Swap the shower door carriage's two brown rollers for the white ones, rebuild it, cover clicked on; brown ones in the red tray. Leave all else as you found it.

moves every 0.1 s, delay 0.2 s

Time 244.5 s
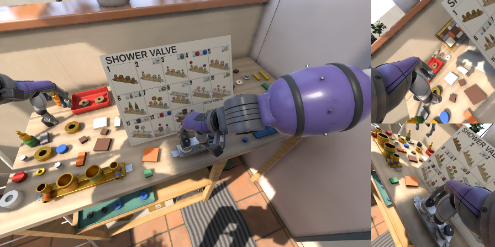C552 R506605315500600500427500569036t516523624i525579626m506570625r490540566e593527286 L405585329500600500500500400052t515487624i523420625m506420626r490460566e373532236 E500552

R478500494i498496499m500502501
R485500490i499500500m500503501
hold
Ri501502500
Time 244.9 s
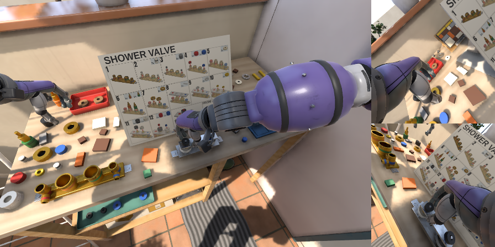C552 R499605314500600500428501569031t515523624i523568625m506569625r490540566e587528290 L405585329500600500500500400052t515487624i523420625m506420626r490460566e373532236 E500552

R500500500i501501500
hold
Rt500505500i500496500m500495500
hold
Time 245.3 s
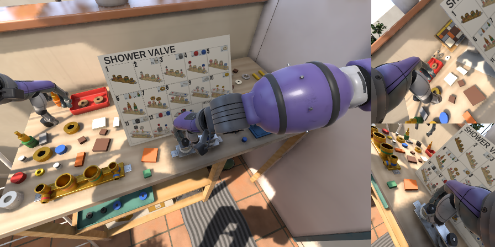C552 R499605314500600500428500569032t515523624i524570625m506570625r490540566e586528290 L404585329500600500500500400052t515487624i523420625m506420626r490460566e373532236 E500552

Ri500496500m500495500
Rt500504500i500496500m500495500
Rt500499500i500496500m500495500
Ri500496500m500499500
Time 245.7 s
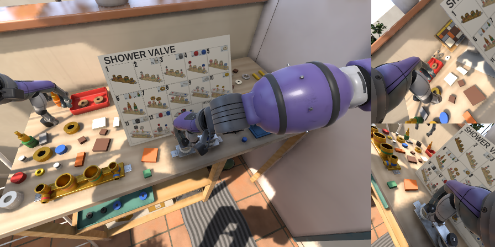C552 R499605314500600500428500569022t515528624i524565625m506565626r490540566e586528290 L404585329500600500500500400052t515487624i523420625m506420626r490460566e373532236 E500552

Rt500502499i500501500m500498499
Rt501513497i499496499m500494497r500500499
Rt502522494i498492497m500490496r500500497
Rt502519494i499491497
R500500500500506500500t502519494i499491497m499489496r500500497
R500500500500517500500r500500497
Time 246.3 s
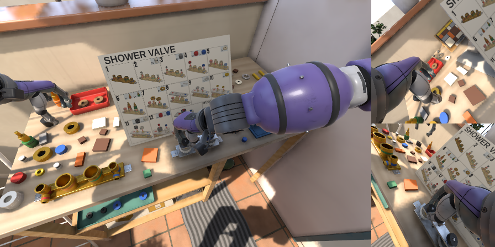C552 R499605314500600500428500569018t515530624i523563625m507563625r490540564e586528290 L404585329500600500500500400052t515487624i523420625m506420626r490460566e372532236 E500552

R500500500500525500500
R500500501500528500500t505521493i498490497m500487494r500500497e487513506
R500500501500528500500t506523492m500486494r500501497
R500500501501528500500i498490497
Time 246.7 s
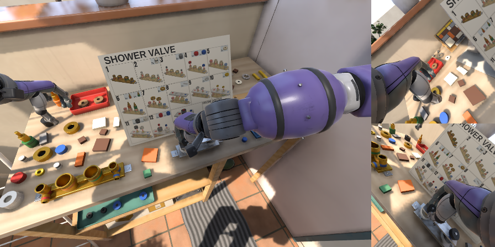C552 R499605314500600499449501586018t512530624i524563625m506563626r490540561e583534291 L404585329500600500500500400052t515487624i523420625m506420626r490460566e373532236 E500552

R501500500501528499500t508525491i498490497m499485494r500501497e478510509
R501500500500528499500t510526491
R501500500500524500500t512525491m498485493r500501498
R501500500500516500500m498484493
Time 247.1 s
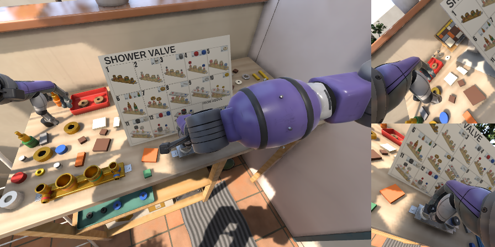C552 R499605314500600500488500599016t509531623i525561625m507564626r490542557e574539295 L404585329500600500500500400052t515487624i523420625m506420626r490460566e373532236 E500552

R500500500500496500500t515525490r500501499
hold
R501500500
Rt514525491i497490496
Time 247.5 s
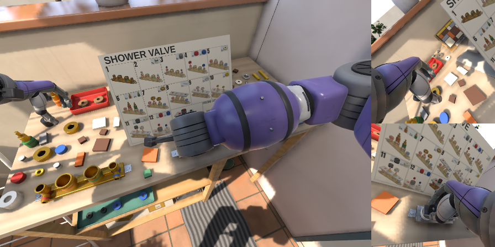C552 R498605314499600500498500600016t510531623i525560625m506563626r490543556e574540295 L405585329500600500500500400052t515487624i523420625m506420626r490460566e373532236 E500552

hold
Rt510518494i498493497m500489495
Rt503506499i500498500m500497499
Rt499500500i500501500m500501500
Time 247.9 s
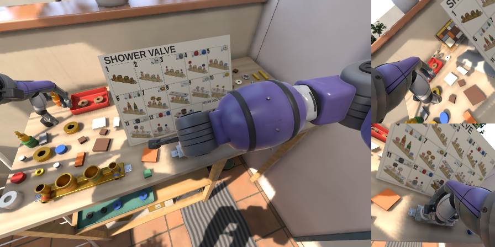C552 R498605314499600500497500600017t511531624i524561625m506563626r490543556e574540295 L404585329500600500500500400052t515487624i523420625m506420626r490460566e373532236 E500552

Rt499499500i500501500m500501500
R500498500t500499500i500502500m500502500
R500488500t501498500i500502500m500502500
R503479501t502494500i500507500m500506500r500499502e505484501
R517479507500497500500t504489500i499513500m500510499r500499505
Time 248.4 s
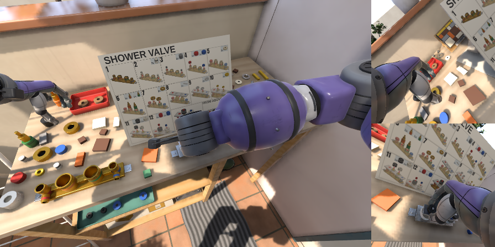C552 R499604314499600500498500600021t509528624i525563625m506566626r490543556e574539295 L404585329500600500500500400052t515487624i523420625m506420626r490460566e373532236 E500552

R532485515500495500500t504485500i499516500m500514499r500497506
R542492519499494500500i499513500m500512499r500498506
R547497521500493500500r500499505e545489472
R548500522500493499500r500500504e542490470
